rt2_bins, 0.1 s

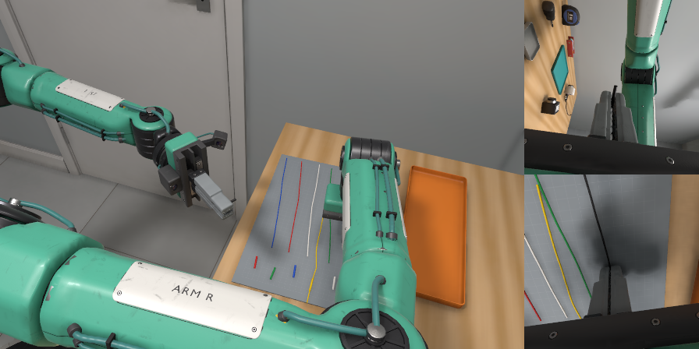R 448 -617 815, 0 -1 -100, 10 -99 1, 1. L 292 -432 1013, -55 -84 0, 1 0 100, 3. Camera -70 -609 1506, 65 21 -73, 32 -95 1

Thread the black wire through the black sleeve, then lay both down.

0 129 129 134 128 128 126 248 128 128 128 128 128 128 243
